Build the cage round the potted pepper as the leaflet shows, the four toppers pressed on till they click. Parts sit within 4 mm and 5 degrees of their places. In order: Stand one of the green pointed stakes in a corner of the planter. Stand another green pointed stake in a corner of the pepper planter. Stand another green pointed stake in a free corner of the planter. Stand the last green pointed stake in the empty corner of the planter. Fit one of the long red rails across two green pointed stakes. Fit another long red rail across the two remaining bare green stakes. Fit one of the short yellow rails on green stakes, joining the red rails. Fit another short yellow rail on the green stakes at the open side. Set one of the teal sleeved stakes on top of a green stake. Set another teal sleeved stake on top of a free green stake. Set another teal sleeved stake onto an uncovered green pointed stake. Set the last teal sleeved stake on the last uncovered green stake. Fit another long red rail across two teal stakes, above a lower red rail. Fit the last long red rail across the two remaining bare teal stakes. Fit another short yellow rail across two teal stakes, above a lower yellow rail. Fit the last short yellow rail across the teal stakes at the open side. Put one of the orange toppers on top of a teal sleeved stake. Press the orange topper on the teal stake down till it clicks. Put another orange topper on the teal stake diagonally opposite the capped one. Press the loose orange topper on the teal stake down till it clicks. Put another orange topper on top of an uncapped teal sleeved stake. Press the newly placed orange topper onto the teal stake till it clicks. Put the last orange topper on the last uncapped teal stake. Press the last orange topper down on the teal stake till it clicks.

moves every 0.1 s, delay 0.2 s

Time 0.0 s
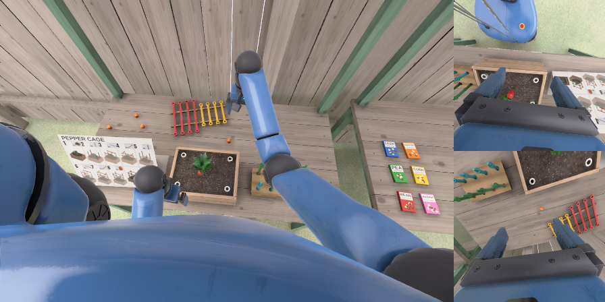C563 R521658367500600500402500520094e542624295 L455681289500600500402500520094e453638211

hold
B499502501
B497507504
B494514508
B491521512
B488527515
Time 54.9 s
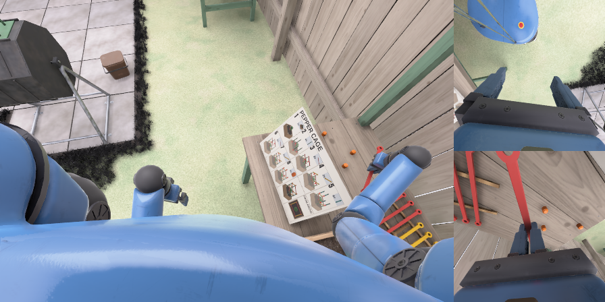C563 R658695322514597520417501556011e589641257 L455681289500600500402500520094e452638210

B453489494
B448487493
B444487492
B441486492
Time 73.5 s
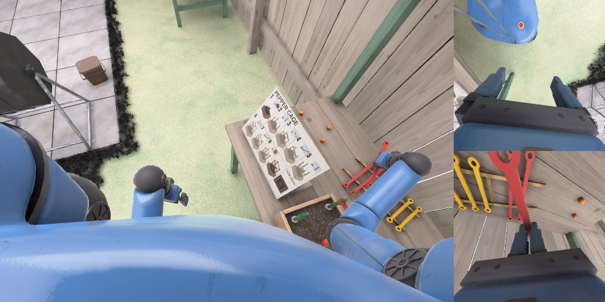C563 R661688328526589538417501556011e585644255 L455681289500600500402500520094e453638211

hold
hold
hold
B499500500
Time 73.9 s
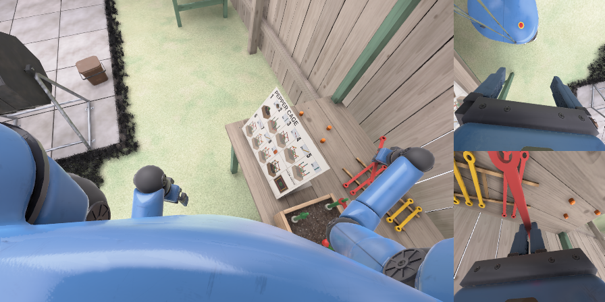C563 R659685329524589539414500552011e585644255 L455681289500600500402500520094e452638211

B495498500
B488495500
B480491500
R500498497501500500500 B472487499
B465484499
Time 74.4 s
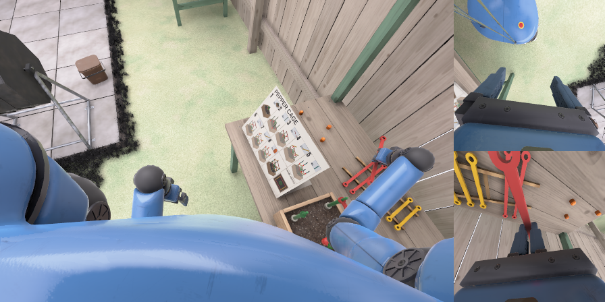C563 R659685329524589538414501552011e585643254 L455681289500600500402500520094e453638209

R501499497 B459482499
B454480499
B451478499
B449477499
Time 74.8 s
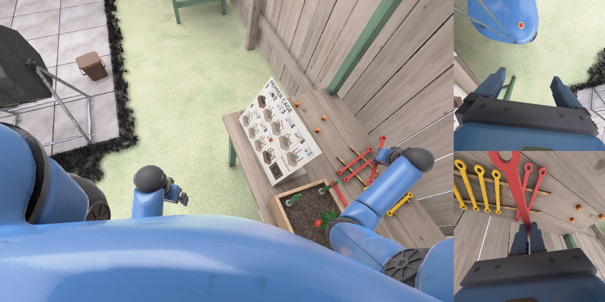C563 R659685329524589539414500552011e584644255 L455681289500600500402500520094e452638211

B448477499
B449478499
B451478499
B454479499
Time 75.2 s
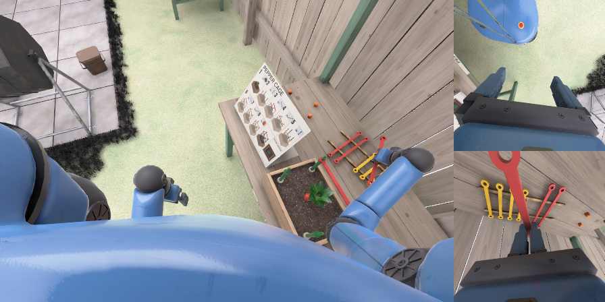C563 R659685329524589539414500552011e584644255 L455681289500600500402500520094e452638211

B458481499
B464484499
B470487499
B477490500
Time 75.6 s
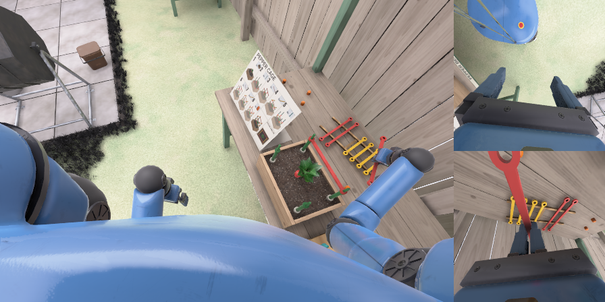C563 R659685330524589539414500552011e584644256 L455681290500600500402500520094e452638212

B485494500
B494497500
hold
hold
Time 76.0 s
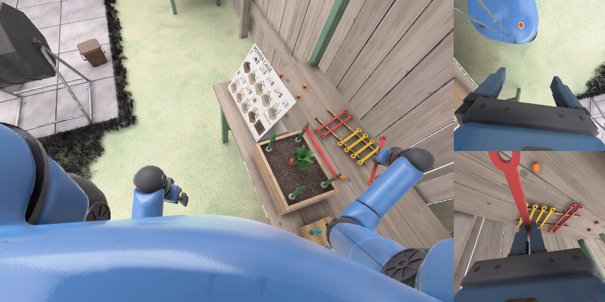C563 R659685330524589539414500552011e584644256 L455681290500600500402500520094e452638212

hold
hold
hold
hold
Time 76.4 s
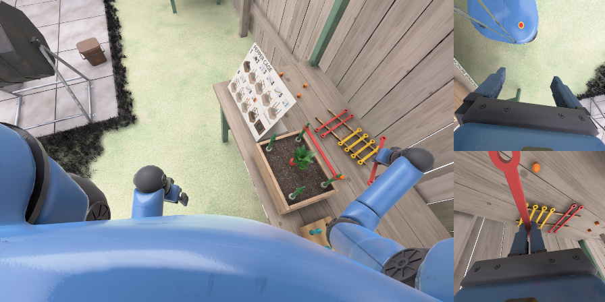C563 R659685329524589539414500552011e585644254 L455681289500600500402500520094e453638210

hold
hold
R498487500
R493473499500498500500
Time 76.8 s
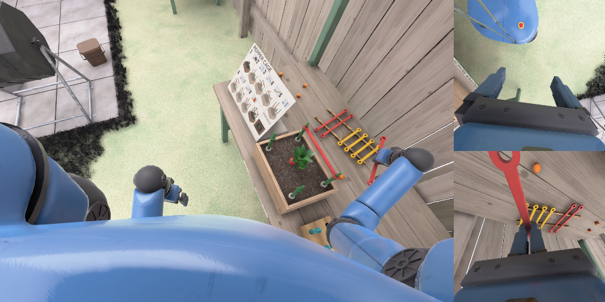C563 R659685330524589539414500552011e584644256 L455681289500600500402500520094e452638211

R482465499500495500500
R469464498500492500500
R457471497500489500500
R449480497500487501500
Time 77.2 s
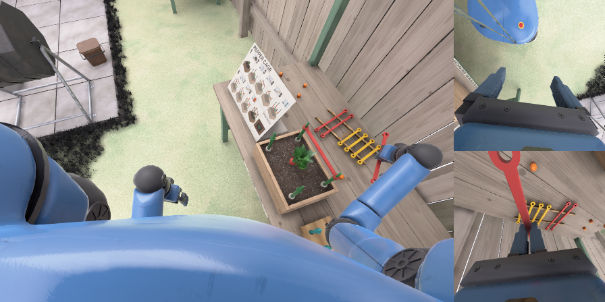C563 R655676329523589540413500549011e583644255 L455681289500600500402500520094e452638211

R445485497500486501500
R444487497500485500500
R444487497500485500500
R444487497500485501500
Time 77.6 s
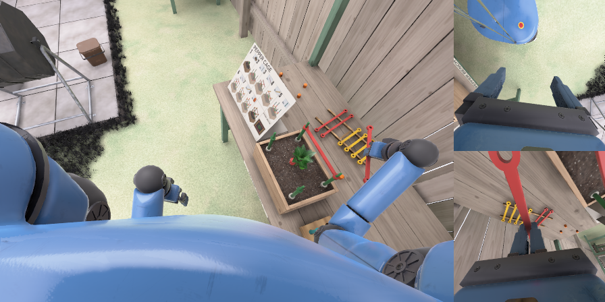C563 R634665328515589543405500532011e575647250 L455681289500600500402500520094e453638211

R444487497500485501500
R443487496500485501500
R444487496499485501500
R444487497499485500500
